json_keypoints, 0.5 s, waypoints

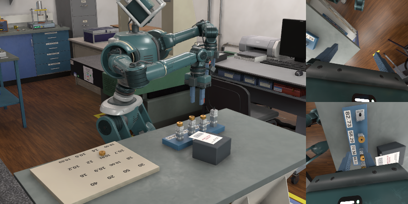R 432 -209 169, 0 0 -100, 95 -31 0, 36. L 381 169 210, 0 0 -100, 0 100 0, 110. Base. Camera 879 -1665 678, -39 86 -32, 91 41 -1
{"right": {"points": [432.0, -209.9, 289.1, 405.2, -200.8, 169.2, 458.7, -218.0, 169.1]}, "left": {"points": [380.9, 168.9, 329.7, 380.8, 233.9, 209.6, 381.0, 103.9, 209.7]}, "base": [0.0, 0.0, 0.000]}

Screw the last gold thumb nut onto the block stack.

{"right": {"points": [316.8, -358.4, 252.9, 288.5, -360.2, 132.9, 344.7, -357.5, 132.8]}, "left": {"points": [380.9, 168.9, 329.6, 380.8, 233.9, 209.6, 381.1, 103.9, 209.6]}, "base": [-0.1, -0.1, 0.000]}
